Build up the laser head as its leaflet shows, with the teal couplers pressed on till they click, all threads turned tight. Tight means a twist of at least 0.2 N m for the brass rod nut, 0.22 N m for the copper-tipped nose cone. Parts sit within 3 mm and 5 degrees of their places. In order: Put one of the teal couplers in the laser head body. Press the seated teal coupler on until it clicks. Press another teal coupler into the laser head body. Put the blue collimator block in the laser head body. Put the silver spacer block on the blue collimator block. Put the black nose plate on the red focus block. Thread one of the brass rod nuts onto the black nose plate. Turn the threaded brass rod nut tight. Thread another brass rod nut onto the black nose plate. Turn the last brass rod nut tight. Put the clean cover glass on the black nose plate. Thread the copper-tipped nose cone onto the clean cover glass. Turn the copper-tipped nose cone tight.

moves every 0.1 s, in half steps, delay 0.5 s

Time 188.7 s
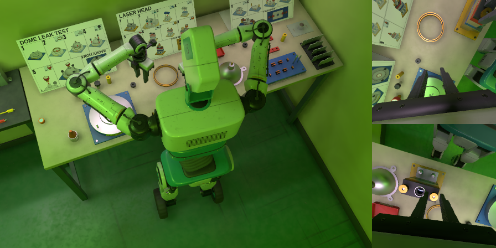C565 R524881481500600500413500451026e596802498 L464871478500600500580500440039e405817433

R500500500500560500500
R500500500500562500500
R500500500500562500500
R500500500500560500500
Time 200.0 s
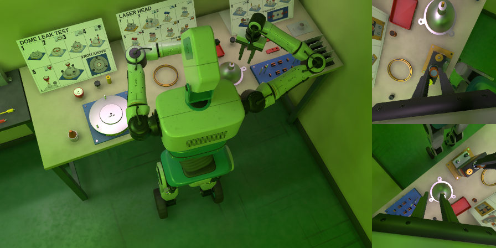C565 R588854497500600500408500540035e651810463 L535875485500600500578500438027e462814468

L500516500500500500510
L500510500
hold
hold
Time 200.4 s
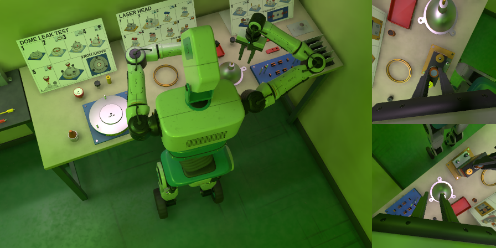C565 R588854497500600500408500540035e651810463 L535879485500600500578500438027e462816468

hold
hold
L499478501
L492460497500498500522
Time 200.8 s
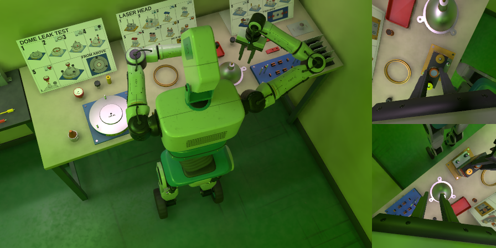C565 R588854497500600500408500540035e651810463 L535882485500600500578500438037e462817468

L460464482500496500500
L423482467500494500500
L402496462500490500500
L396506458499490501500
L395510460499490501500
